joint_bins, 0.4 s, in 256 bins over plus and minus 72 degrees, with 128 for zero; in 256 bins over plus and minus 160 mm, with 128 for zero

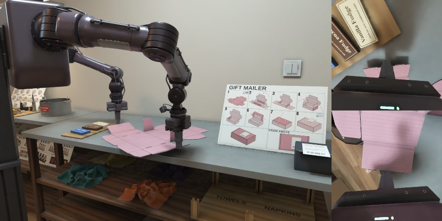R joints 78 49 -102 88 -69 -8 28, 483 -280 42, 0 -3 -100, 98 19 -1, 0. L joints 80 47 -105 87 -68 -7 28, 490 272 42, 0 3 -100, 98 -22 -1, 0. Torso joints 842. Base. Camera -149 -1012 378, 60 78 -19, 79 -61 -2

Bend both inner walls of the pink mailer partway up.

130 128 133 132 125 133 131 1 130 128 133 132 126 133 131 3 128 128 128 128
